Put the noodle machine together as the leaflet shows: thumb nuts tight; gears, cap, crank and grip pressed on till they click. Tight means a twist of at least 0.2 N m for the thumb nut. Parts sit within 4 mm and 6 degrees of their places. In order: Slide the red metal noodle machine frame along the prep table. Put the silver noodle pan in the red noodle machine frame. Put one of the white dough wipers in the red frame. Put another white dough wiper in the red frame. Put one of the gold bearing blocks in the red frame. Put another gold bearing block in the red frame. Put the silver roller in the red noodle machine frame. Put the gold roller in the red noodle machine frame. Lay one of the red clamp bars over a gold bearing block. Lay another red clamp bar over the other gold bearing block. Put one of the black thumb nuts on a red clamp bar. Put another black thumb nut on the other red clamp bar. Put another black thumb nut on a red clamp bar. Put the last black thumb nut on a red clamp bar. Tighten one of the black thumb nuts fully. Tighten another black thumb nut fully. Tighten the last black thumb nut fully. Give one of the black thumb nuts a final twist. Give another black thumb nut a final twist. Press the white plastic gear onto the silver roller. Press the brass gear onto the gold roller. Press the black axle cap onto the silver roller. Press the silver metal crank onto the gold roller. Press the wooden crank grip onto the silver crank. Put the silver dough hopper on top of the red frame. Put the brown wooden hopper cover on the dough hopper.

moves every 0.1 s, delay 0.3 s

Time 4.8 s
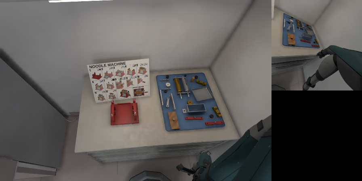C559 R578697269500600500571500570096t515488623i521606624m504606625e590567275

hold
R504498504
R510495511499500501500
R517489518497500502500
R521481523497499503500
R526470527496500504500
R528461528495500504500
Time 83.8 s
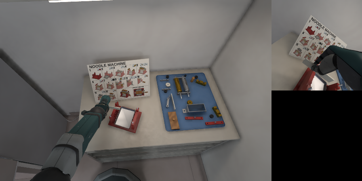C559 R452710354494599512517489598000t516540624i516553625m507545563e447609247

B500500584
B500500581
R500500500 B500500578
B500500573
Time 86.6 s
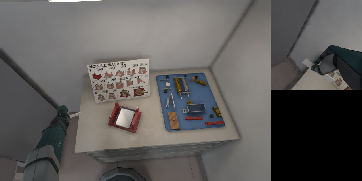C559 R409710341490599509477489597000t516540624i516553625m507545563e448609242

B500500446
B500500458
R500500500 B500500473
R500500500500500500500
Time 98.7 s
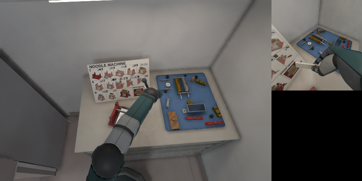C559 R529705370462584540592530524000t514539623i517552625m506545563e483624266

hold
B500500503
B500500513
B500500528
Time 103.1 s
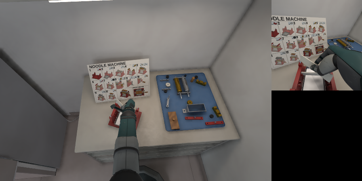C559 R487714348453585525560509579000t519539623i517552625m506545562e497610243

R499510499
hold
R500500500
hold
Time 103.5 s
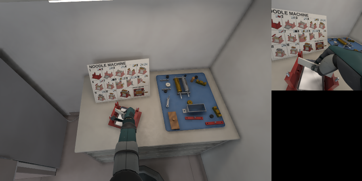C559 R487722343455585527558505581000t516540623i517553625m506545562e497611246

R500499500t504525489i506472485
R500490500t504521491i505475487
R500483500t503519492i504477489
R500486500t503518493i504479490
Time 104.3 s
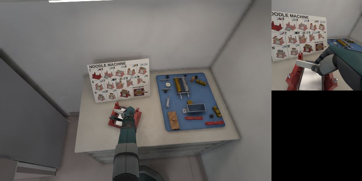C559 R487717343455585527558505581000t515539623i517553625m506545562e497610243

R499505500506494494500i503483492
R498509500510489489500
R498511499509491491500i502484493
R499510500504496496500
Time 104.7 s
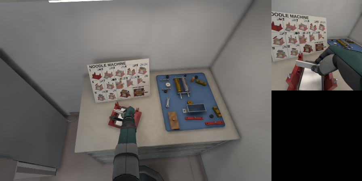C559 R487718343456585527557503582000t515539624i519552625m506545562e497610243

R499507500501499499500
hold
hold
hold
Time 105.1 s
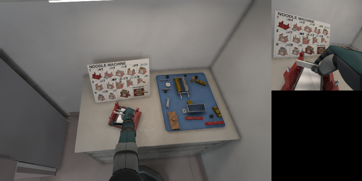C559 R487722343462587531548490587000t515538624i518552625m506545562e497611247

R502503500496503503500
R503507500492505505500
R502510500494504504500
R501511500
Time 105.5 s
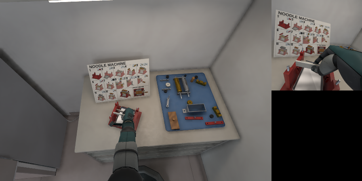C559 R487722343461587531548490587000t515538624i518552625m506545562e497611247

R500511500499500500500t504515495
R500511500
R500511500
R500511499
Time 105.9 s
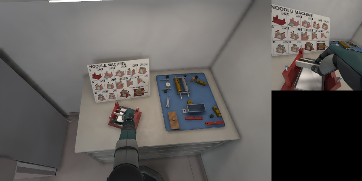C559 R487727343459587527552498585000t515538624i518552625m506545562e497613250

R500510500
R500510500
R500507500
hold
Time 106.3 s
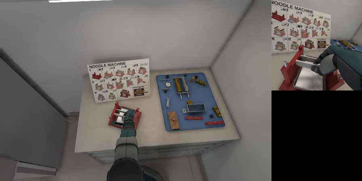C559 R487731343459587526552499585000t516538624i518552625m506545562e497615254

hold
hold
Rt502508498i500492497
Rt500499500i500499500
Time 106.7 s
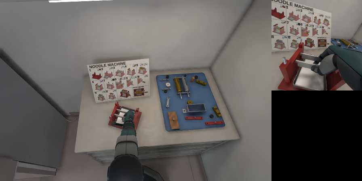C559 R487733343459587526552499585000t516538624i518552625m506545562e497616255

Rt500498500i500502500
Rt500496500i500504500
Rt500494500i499508499m500499503
Rt500494500i498509499m500500504
Rt500497500i499506500m500499505
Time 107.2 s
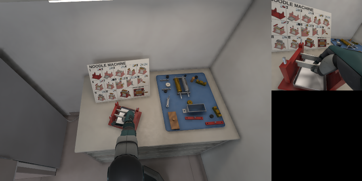C559 R487733343459587526552499585000t515536624i518555626m506545562e497615255

Ri499502500m500497505
R500494500m500498505
R500485500i499499500m500499504
R500474500
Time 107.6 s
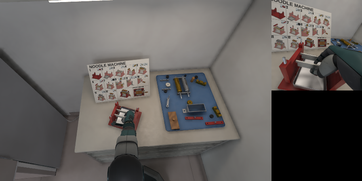C559 R487733343459587526552499585007t515531624i516563625m506543569e497616255

R499465500m500500502
R487463499500497500500m500501502
R469466496500493500500
R455474494500490500500
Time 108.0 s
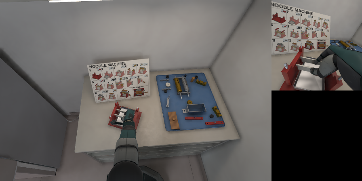C559 R487724343459587527552499585006t516531624i515562625m506542572e497612247

R452482492500489500500m500501501
R455489492500490500500
R461493492500492500500
R472497493500494501500
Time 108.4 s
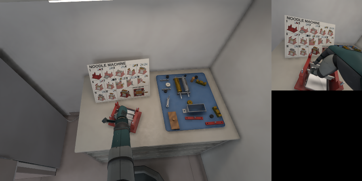C559 R472712341456587522541498591007t516531624i515562625m506543573e495608238

R486499496
hold
R498500500
hold
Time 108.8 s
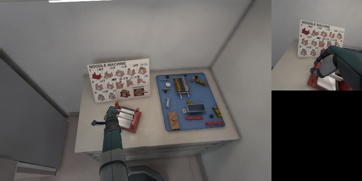C559 R461711338454587518534498594007t516531624i515562625m506544574e493608237

hold
B499500500
B493500500
B482500500
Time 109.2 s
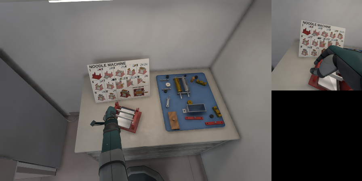C559 R460711338454587518533498594007t516531624i515562625m506544574e493608237

B469500500
B457500499
B447500499
B439500499
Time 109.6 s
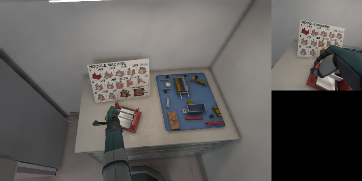C559 R467711339454587518533498594007t516531624i515562625m506544574e499608237

B435500500
B434500500
B435500500
B440500499
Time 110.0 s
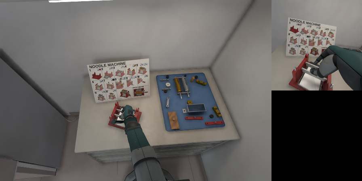C559 R492711340454587518534498594007t516531624i515562625m506544574e524608239

B447500499
B458500499
B469500500
B482500500
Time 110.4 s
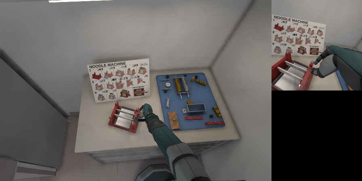C559 R519711342454587518534498594007t516531624i515562625m506544574e549608240

B494500498
B500500492
B501500483
B500500473
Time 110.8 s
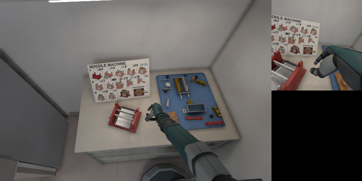C559 R526711342454587518534498594007t516531624i515562625m506544574e557608241

B500500464
R500500500 B500500455
B500500446
B500500438
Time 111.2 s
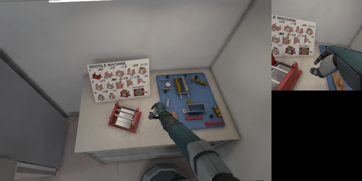C559 R534711346456587521541498591007t516531624i515562625m506544574e559608242

R501500500 B500500432
B500500427
B500500422
R501500500500500500500 B500500419
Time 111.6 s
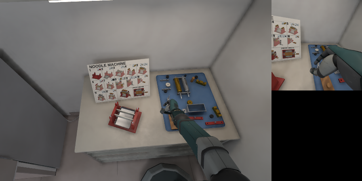C559 R557711351460587529556498583007t516531624i515562625m506544574e563608245

B500500416
B500500415
B500500415
B500500417
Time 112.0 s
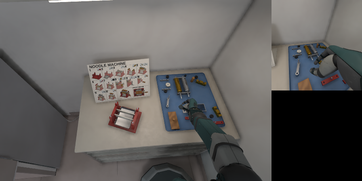C559 R588711352468587537573498568007t516531624i515562625m506544574e570608248

B500500419
B500500422
B500500426
B500500432
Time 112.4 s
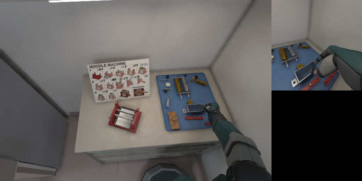C559 R620711346478587544588498548007t516531624i515562625m506544574e577608249

B500500439
R500500500 B500500447
B500500455
B500500463
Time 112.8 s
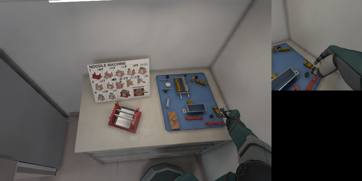C559 R647711334488587548596498528007t516531624i515562625m506544574e583608248

R500500500 B500500472
B500500482
R499500501
hold
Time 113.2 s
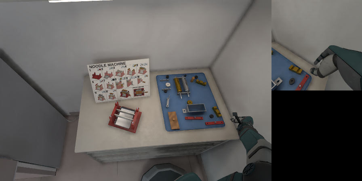C559 R657711327492587549598498519007t516531624i515562625m506544574e586608248

hold
hold
R501501510498496498500t500495500i500506500
R502502520496492497500t500490500i500510500
R504504531495490496500
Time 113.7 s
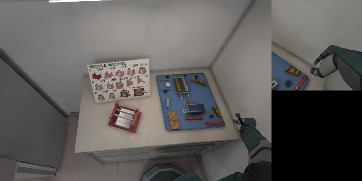C559 R658711326493587549598498518007t516531624i515562625m506544574e586608248

R504505540496489496500
R502506549496487495500
R500508558495485495500
R498510564495484494500
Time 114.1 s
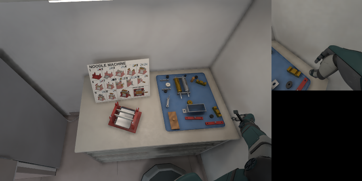C559 R659712335491590543596495529020t515522624i515571625m506544574e591611255

R495511568495484494500
R492511569496484494500
R489512569496484494500
R485513569497484494500
